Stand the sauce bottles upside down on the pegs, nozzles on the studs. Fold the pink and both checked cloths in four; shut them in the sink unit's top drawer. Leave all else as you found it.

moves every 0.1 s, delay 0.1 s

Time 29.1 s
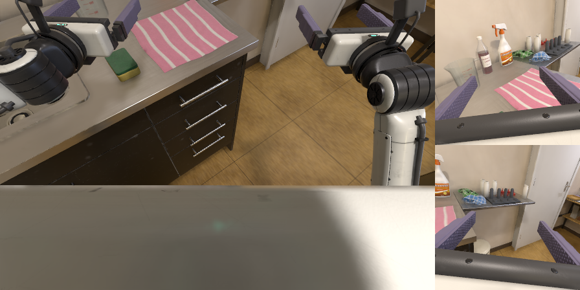C563 R562563365496515599600500504128e580602244 L438560368506515599600500494128e374553266 E500563

B558496419
B558495418
B558495418
B557496419
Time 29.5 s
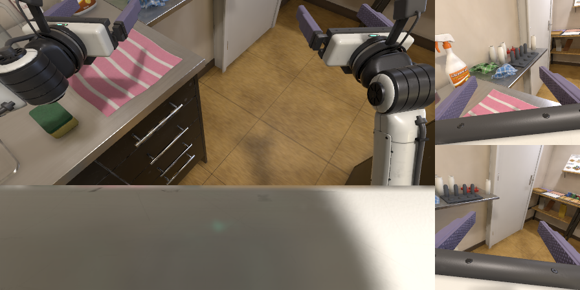C563 R562563365496515599600500504128e580602244 L438560368506515599600500494128e374553266 E500563

B557496420
B555496422
B553496425
B551497429
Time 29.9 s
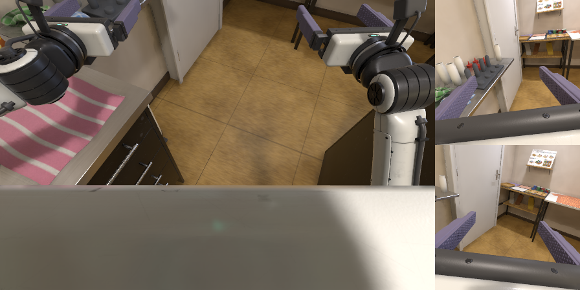C563 R562563365496515599600500505128e580602244 L438560368506515599600500494128e374553265 E500563

B548497433
B545497437
B541498442
L500499499 B537498447
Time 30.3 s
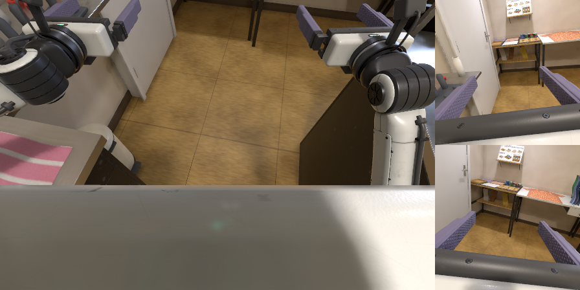C563 R562563365495515599600500505128e579602243 L438560368505515599600500494128e372553259 E500563

R499499500 B533499453
B529499460
B524499466
L499500499 B519499473
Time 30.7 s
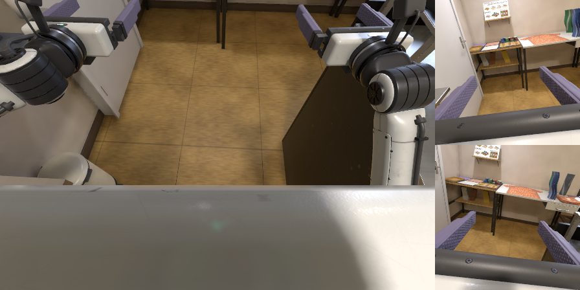C563 R562563365495515599600500505128e579602244 L438560368505515599600500494128e373553261 E500563

B514500480
R499499499 B509500488
R498500500 L499499499 B504500495
L499499499
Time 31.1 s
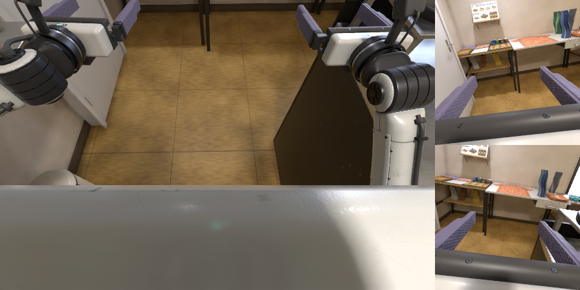C563 R562563365496515599600500504128e579602244 L438560368505515599600500494128e372553258 E500563

hold
hold
hold
hold
B504500500
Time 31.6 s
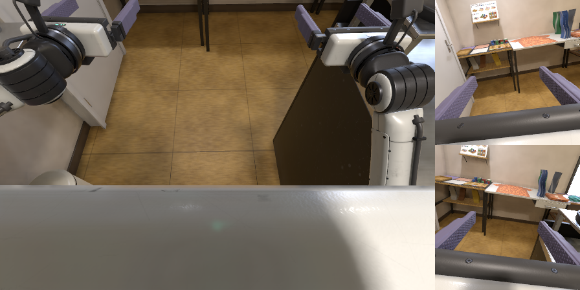C563 R562563365496515599600500504128e579602244 L437560368506515599600500494128e372553258 E500563

B511500500
B519500500
B528500501
B536500501
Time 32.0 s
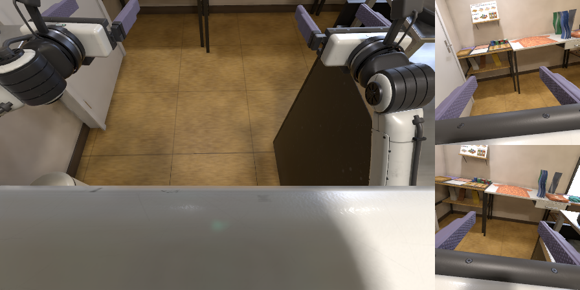C563 R562563365496515599600500504128e578602244 L437560368506515599600500494128e372553259 E500563

B543500501
B549500500
B554500500
B559500501
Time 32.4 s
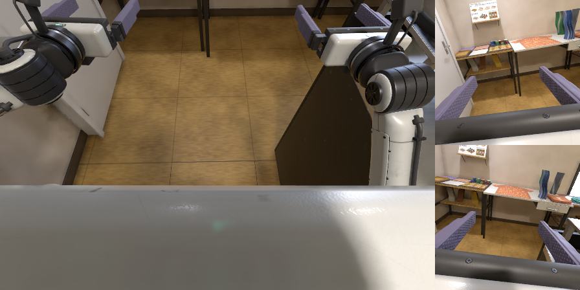C563 R562563365496515599600500504128e579602247 L437560368506515599600500494128e372553262 E500563

B563500501
B566500501
B567500501
B568500501
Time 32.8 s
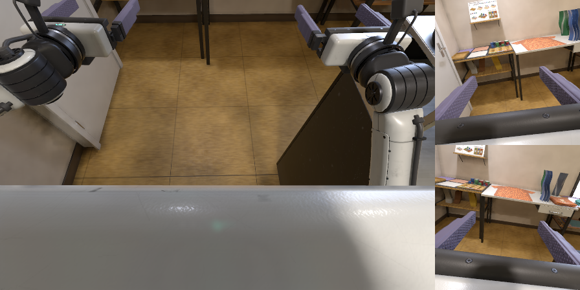C563 R562563365496515599600500504128e578602248 L437560368506515599600500494128e372553262 E500563

B569500501
B568500501
B565500501
B562500501
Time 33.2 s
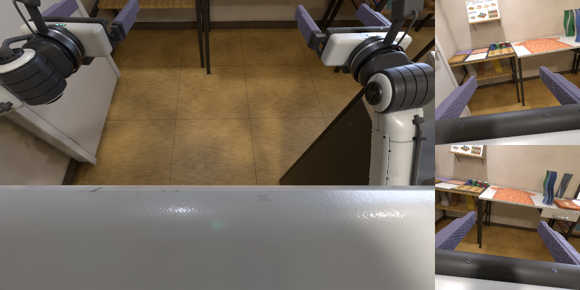C563 R562563365496515599600500504128e579602247 L437560368506515599600500494128e372553261 E500563

B558500501
B553500501
B548500501
B541500501
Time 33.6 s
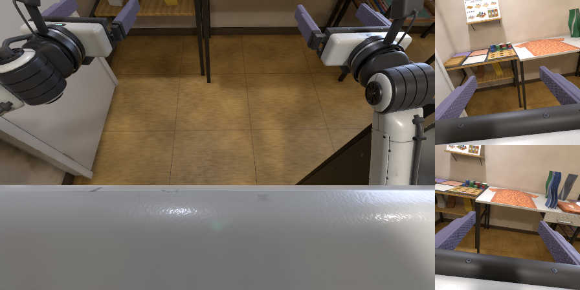C563 R562563365496515599600500504128e579602246 L437560368506515599600500494128e372553260 E500563

B534500500
B526500500
B518500500
B510500500
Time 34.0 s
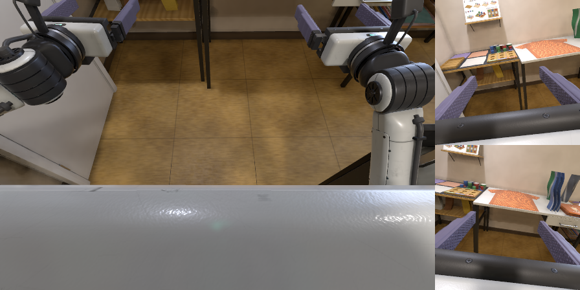C563 R562563365496515599600500504128e579602243 L437560368506515599600500494128e372553258 E500563

B503500502
B501500506
B502501512
B504501519
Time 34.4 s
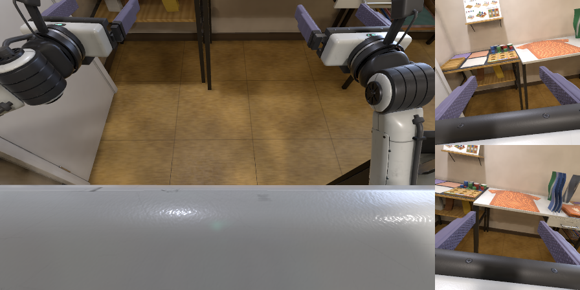C563 R562563365496515599600500504128e578602245 L437560368506515599600500494128e372553258 E500563

B505500525
R499500500 L499500500 B506500532
B508500538
B509500544
